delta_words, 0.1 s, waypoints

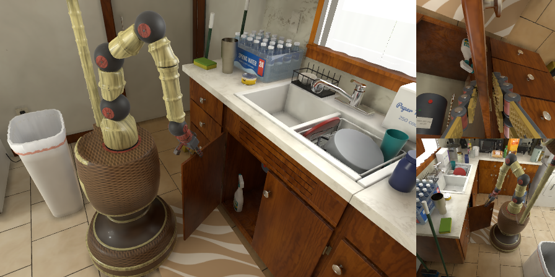R -25 862 1093, 32 85 42, -79 -1 61, 23. Camera 1528, 2 57 82, 100 -3 0

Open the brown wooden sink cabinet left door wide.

R left 19 away 15 cw 5
